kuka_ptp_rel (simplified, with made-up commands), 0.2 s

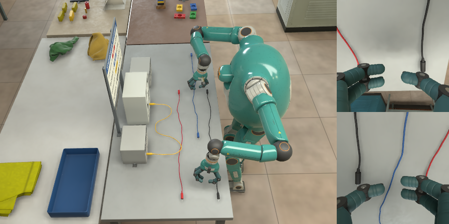R joints 81 40 -70 131 72 -99 85, 318 -59 921, 17 -4 -98, 93 34 15, 24, tips 0 -21 129, 12 20 130, -12 20 131. L joints -34 72 42 114 70 -87 -5, 244 612 924, 14 21 -97, -98 16 -11, 25, tips 0 22 129, 12 -20 131, -12 -20 131. Torso joints 481. Base. Camera 285 1484 2385, 10 -67 -74, -99 -10 -4

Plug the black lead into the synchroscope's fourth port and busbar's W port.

R: PTP_REL {A1 0.58, A2 0.10, A3 -3.19, A4 2.30, A5 1.72, A6 0.31, A7 10.35}
R: GRIP(24.2)
L: PTP_REL {A1 -1.89, A2 -2.60, A3 1.63, A4 -2.34, A5 0.55, A6 -1.43, A7 1.82}
L: GRIP(24.7)
